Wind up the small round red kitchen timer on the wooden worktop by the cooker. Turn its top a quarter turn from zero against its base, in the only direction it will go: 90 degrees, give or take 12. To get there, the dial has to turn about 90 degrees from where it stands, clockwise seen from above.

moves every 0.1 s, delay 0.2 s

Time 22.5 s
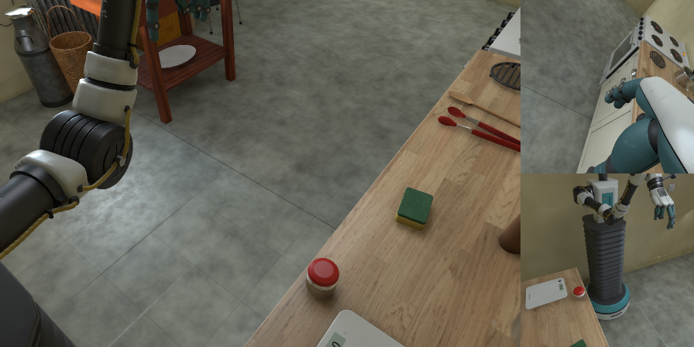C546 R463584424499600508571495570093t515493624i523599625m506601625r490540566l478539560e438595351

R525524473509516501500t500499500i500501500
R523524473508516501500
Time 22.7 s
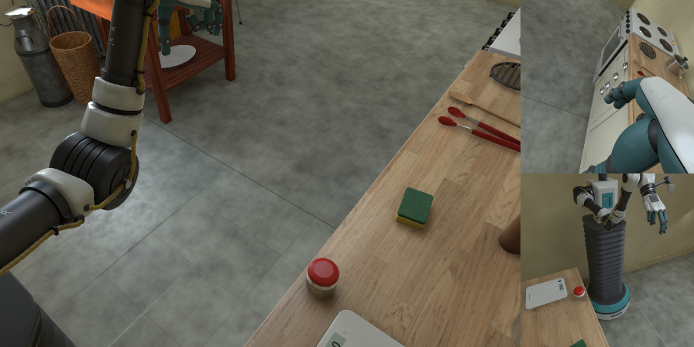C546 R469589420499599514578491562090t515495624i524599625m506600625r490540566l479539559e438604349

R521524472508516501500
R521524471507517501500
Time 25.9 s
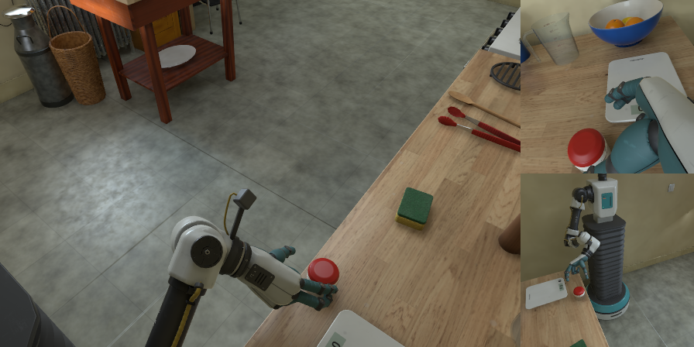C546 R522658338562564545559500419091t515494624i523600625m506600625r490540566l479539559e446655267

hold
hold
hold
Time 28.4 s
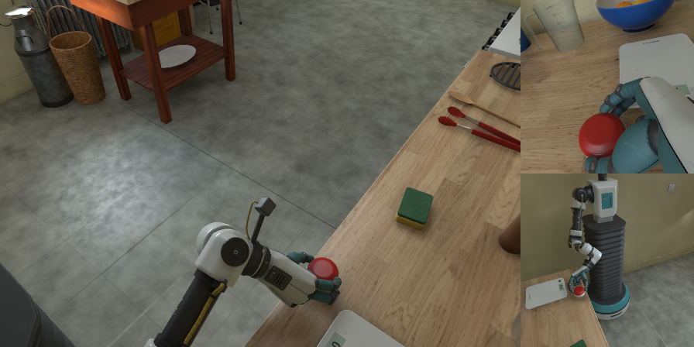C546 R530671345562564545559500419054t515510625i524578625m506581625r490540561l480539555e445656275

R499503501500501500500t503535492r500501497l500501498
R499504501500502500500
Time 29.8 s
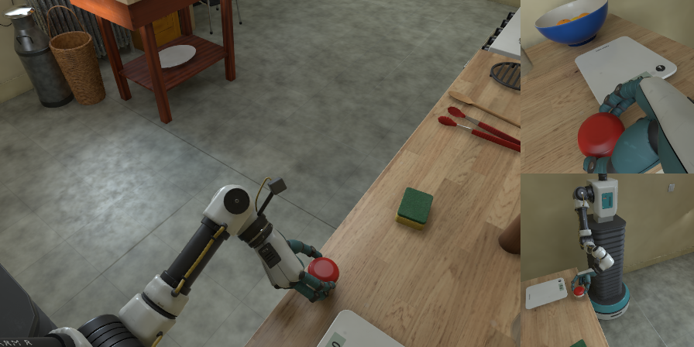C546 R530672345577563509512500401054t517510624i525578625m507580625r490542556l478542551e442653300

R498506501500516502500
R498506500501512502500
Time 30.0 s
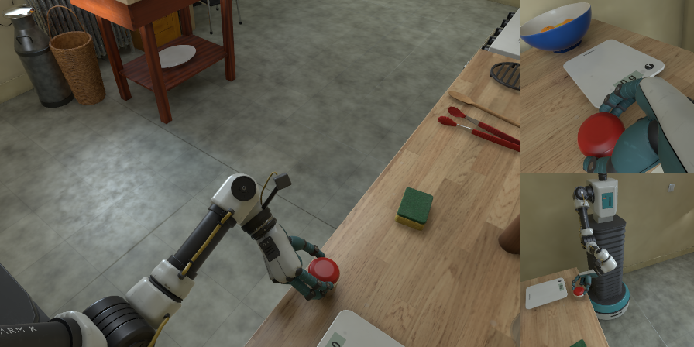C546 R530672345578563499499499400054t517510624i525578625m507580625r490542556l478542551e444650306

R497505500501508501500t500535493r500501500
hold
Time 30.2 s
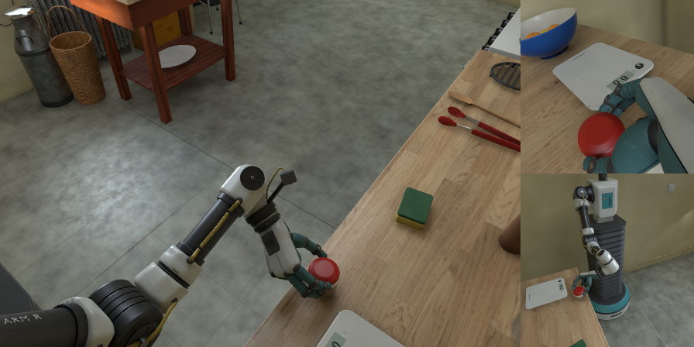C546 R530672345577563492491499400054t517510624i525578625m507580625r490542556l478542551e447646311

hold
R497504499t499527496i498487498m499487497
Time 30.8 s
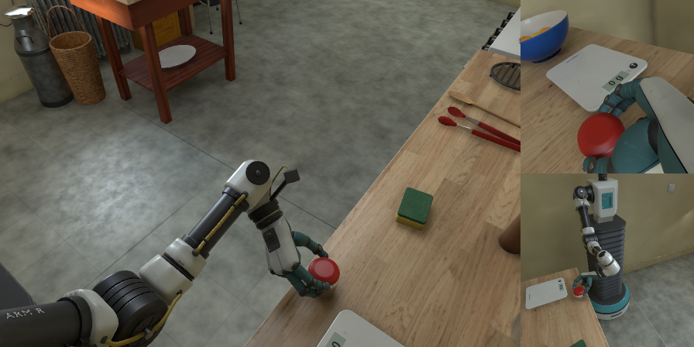C546 R530672345576563487484500401055t517509625i525578625m507580625r490543556l478542551e449644313

R497496498500497502500t498493500i499513500m500510500r500498503l500498504
R497496498501493501500t498494499i499510500m499508500l500499503
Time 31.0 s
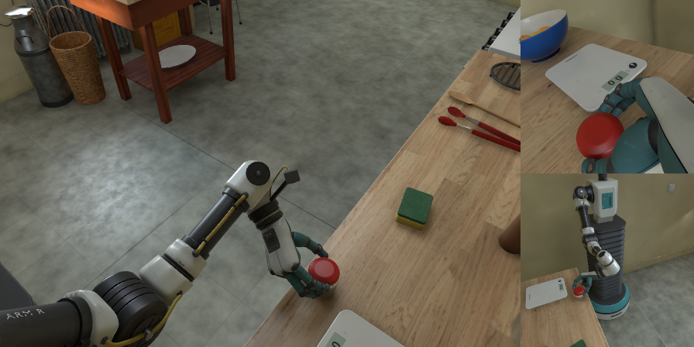C546 R529672345576564487484500401059t518506625i525580625m507581625r490543556l478542551e448644313

R497497498501489500500t498498500i499505500r500498506l501498505
R498498497500485500500t499502500l500500503
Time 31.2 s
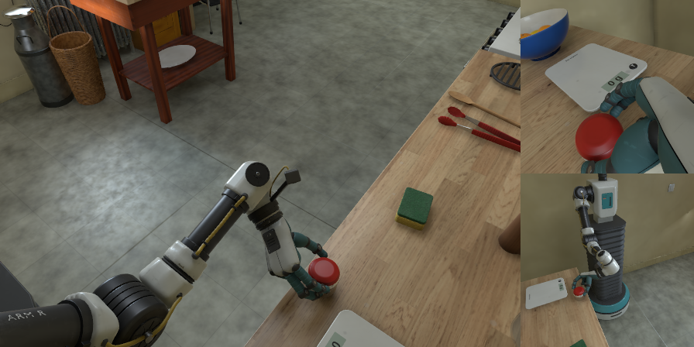C546 R529672345575565489486499401068t517503625i525586626m507586625r490542557l478541552e448645312

R500498497500483500500l500500503
R500498498500483499500r500500502l500500502
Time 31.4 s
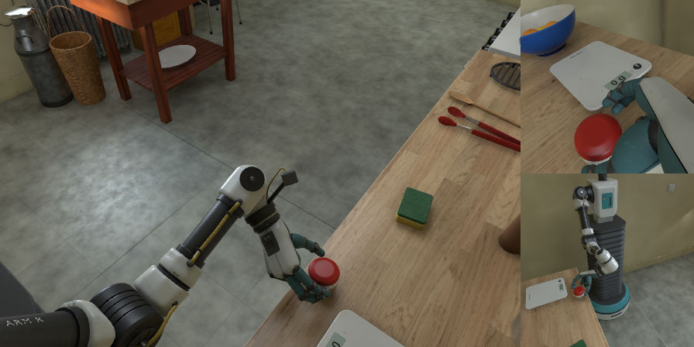C546 R529672345575566495493500400076t516500624i524591625m507590625r490541560l478540554e446648309

R500498498500483499500r500500502
R499499498500483500500r500500502l500500501
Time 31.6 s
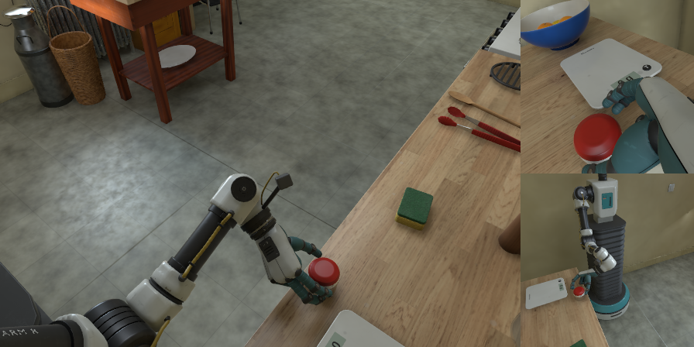C546 R529672344575566504506500400074t515502624i524591626m506591625r490540562l478540557e444651303

R500498498500482500500r500500502l501500501
R500498498500482500500r500500502
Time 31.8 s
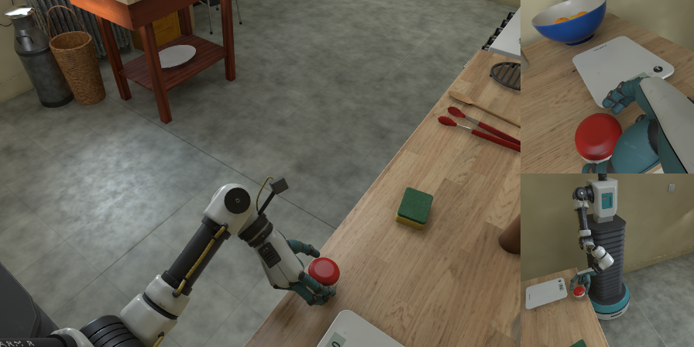C546 R529671344574566514518500402073t515502624i524591626m506591625r490540564l478540558e442654298

R500498498500483499500
R500499498500484499500l500499501
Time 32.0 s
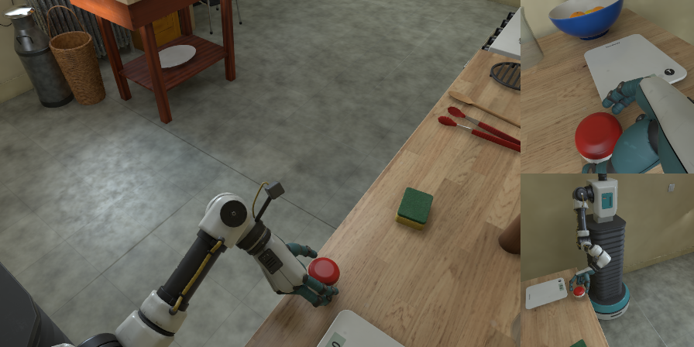C546 R529672344572566521527500404073t515502624i524591626m506591625r490540564l478540558e442656292

R499499499500486500500
R499498499500489500500
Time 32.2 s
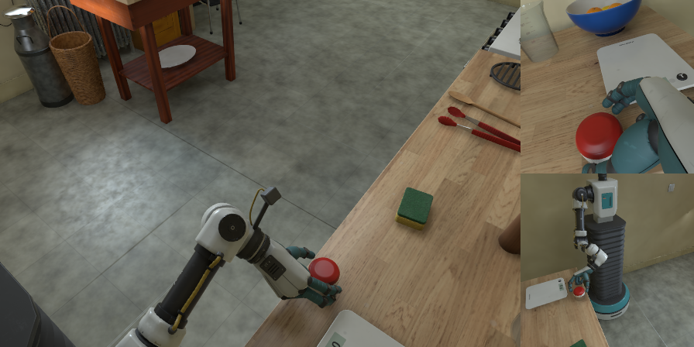C546 R529671344568565532543500410073t515502624i524591626m506591625r490540566l479540559e442657285

R500498499500492500500
R500499500500495500500
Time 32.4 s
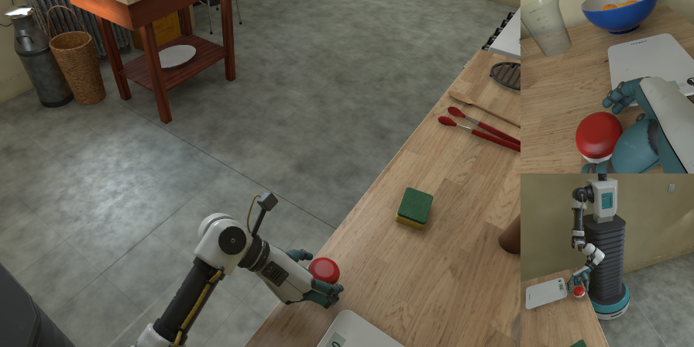C546 R529672344565566539552500415073t515502624i524591626m506591625r490540566l479539559e443657279

hold
hold
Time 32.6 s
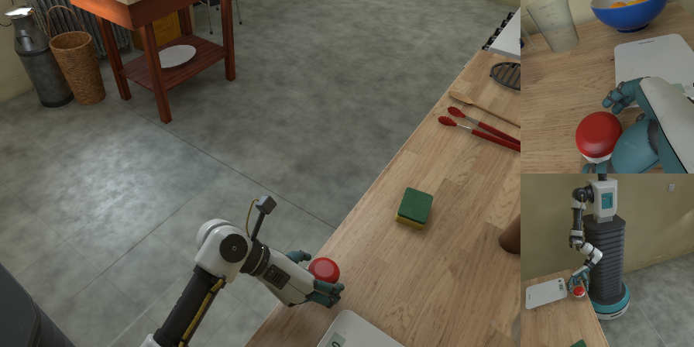C546 R529671344562566543557500418073t515502624i524591626m506591625r490540566l479539560e444656276

hold
R499497501501500499500t500505500i500496500m500495500
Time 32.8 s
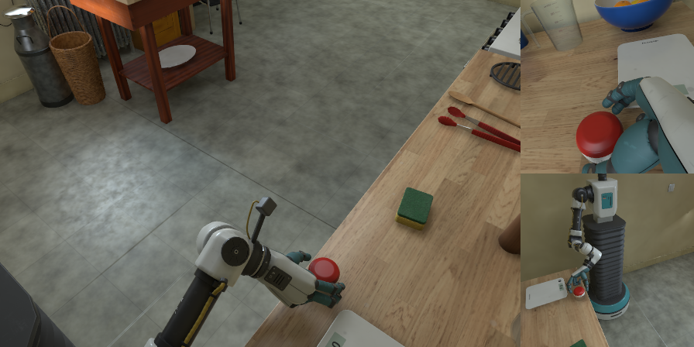C546 R529672344561565544559500419073t515502624i524591626m506591625r490540566l479539560e445656275

hold
Rt500505500i500496500m500495500
R499498501t500504500i500496500m500495500
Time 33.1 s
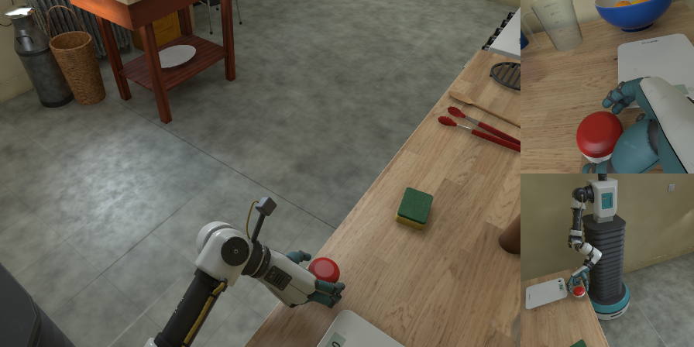C546 R529671344561565544559500419073t515503624i524591626m506591625r490540566l479539560e445656275

Rt499504500i500496500m500495500
Rt499504500i500495500m500495500
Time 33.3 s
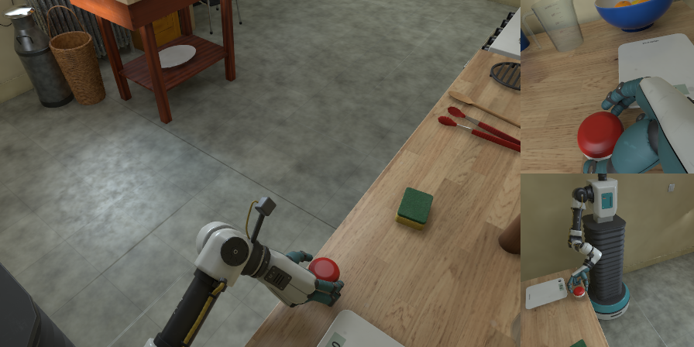C546 R530671344562565545559500419064t516507624i524587626m506586625r490540566l479539560e445656275

Rt500504500i500495500m500501500
Rt500499500i500495500
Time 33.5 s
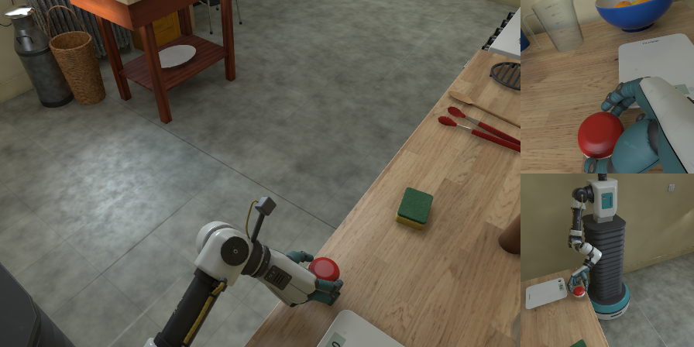C546 R530671345562565545559500419060t515509624i524584626m506583625r490540566l479539560e445656275

Rt500505500i499498500m500496500
Rt501518498i499492499m500490498r500500498l500500498
Rt502531495i498486498m500485497r500500497l501500497
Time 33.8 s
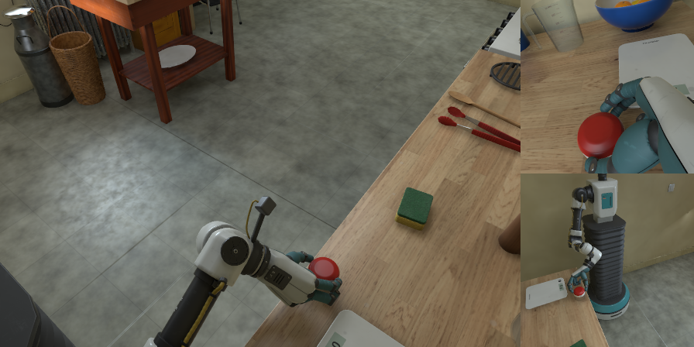C546 R530671345562565545559500419058t515510624i524581626m506584626r490540566l479539560e445656275

Rt502534493i499484498m500484496
Rt503535492i498482497m500482496r500500497l501501497
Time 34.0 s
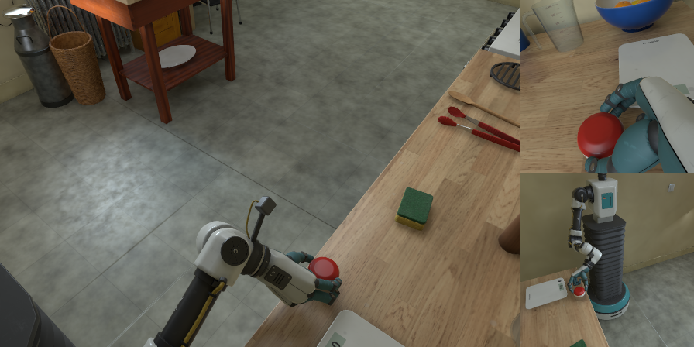C546 R530671345562565545559500419056t515511624i524581626m506582626r490540566l479539559e445656275

Rr500500497
Ri498482497r500500497l500500498
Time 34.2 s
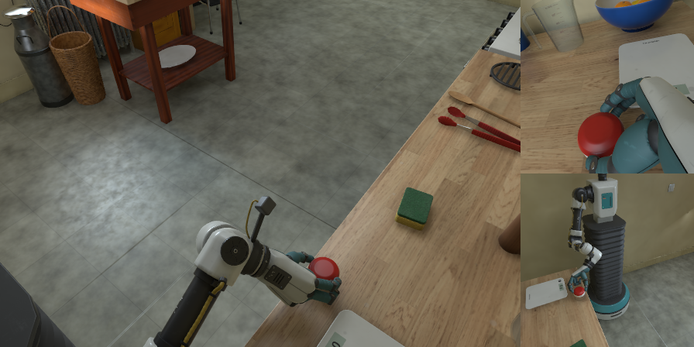C546 R530671345562565545559500419054t515512624i524580625m506582625r490540564l479539557e445656275

Rr500500497l500500498
hold
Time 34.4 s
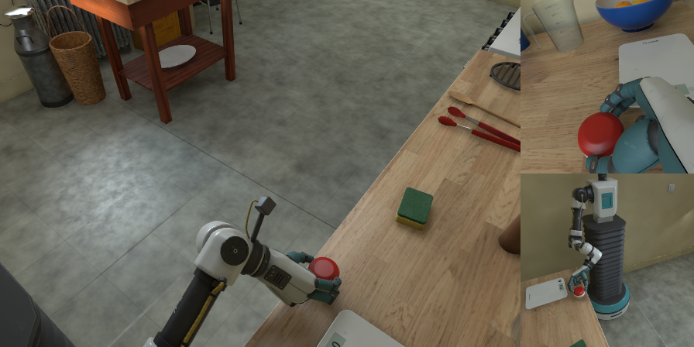C546 R529671345562565545559500419054t515512624i524580625m506582625r490540562l479540555e445656275

R499499500r500501497l500501498
R499501500
R499504500
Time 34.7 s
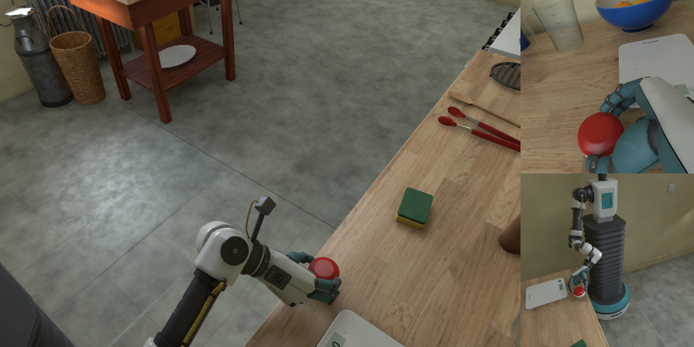C546 R529671345562565545559500419054t515512625i524580625m507582625r491540559l479540553e445656275

R499506500500502500500r499501499l500501499
R499507500500504500500
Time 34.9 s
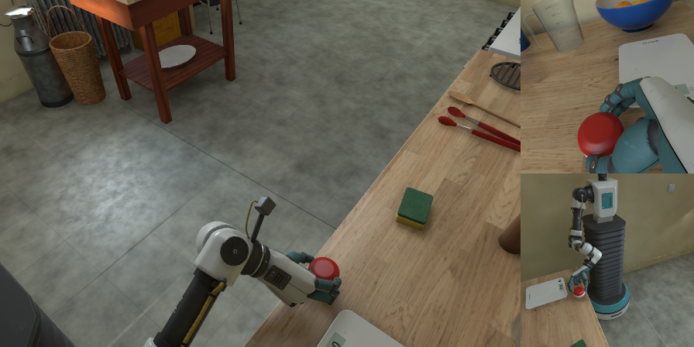C546 R530671345562564545559500419054t515512625i524580625m507582625r491541557l479541552e445656275

R499506501500507501500
R499506502500510501500t501534492r500501499
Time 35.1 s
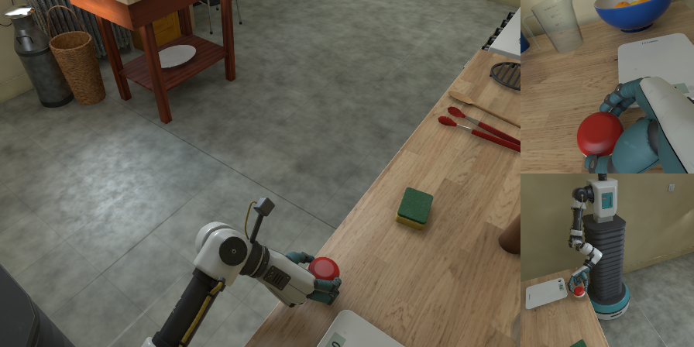C546 R529671345563564544557500418054t516512625i525580625m507582625r490541557l478541552e444657275

R499507502499515501500
R499507502499518502500
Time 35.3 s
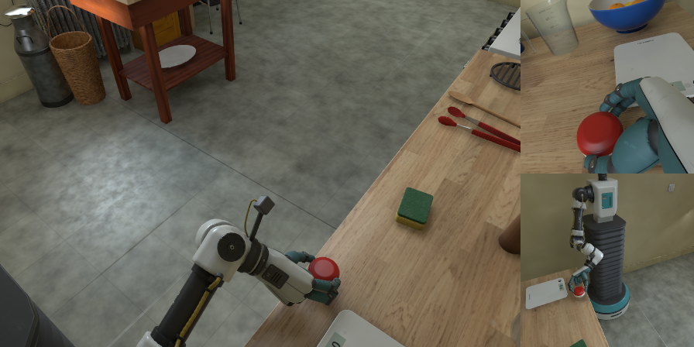C546 R529671345566563541553500415054t517512625i525580625m507581625r490542557l478541551e443657278

R498506502500519502500
R499506502500519501500
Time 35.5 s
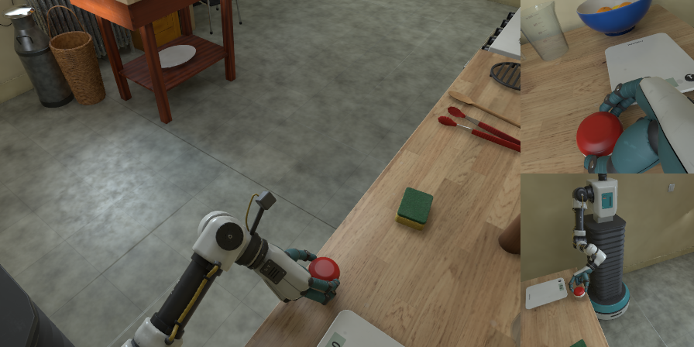C546 R529671345570563533543499410054t517512625i525580625m507581625r490542556l478541551e442657283

R499507502500519501500
R498506502500520502500
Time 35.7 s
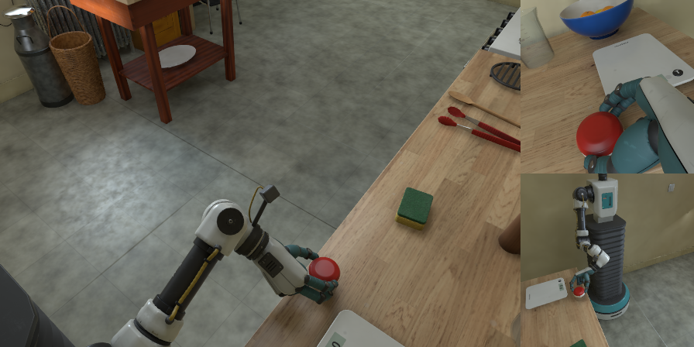C546 R529671345574563524531500405054t517512625i525580625m507581625r490542556l478541551e441656290

R498506502500520502500
R498506502500519502500
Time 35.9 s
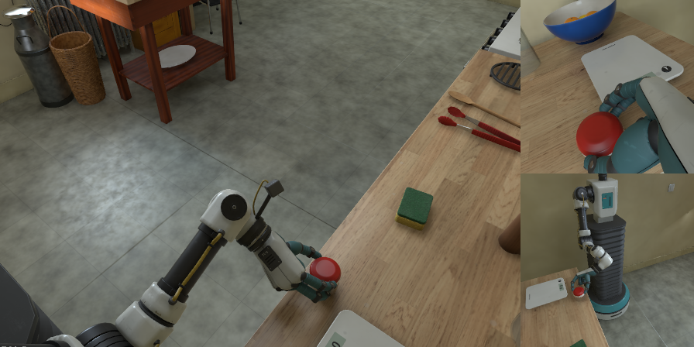C546 R530672345577563514518500402054t517512625i525580625m507581625r490542556l478541551e441654297

R497506502500518502500
R498506501500516502500t499535492i497483497r500501499
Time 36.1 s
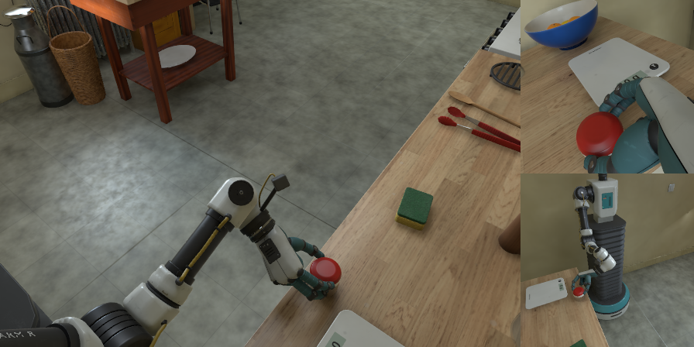C546 R530672345578563503504500400054t517512625i525580625m508581625r490542556l478541551e443651304

R498505500500512502500
R497505499500508501500
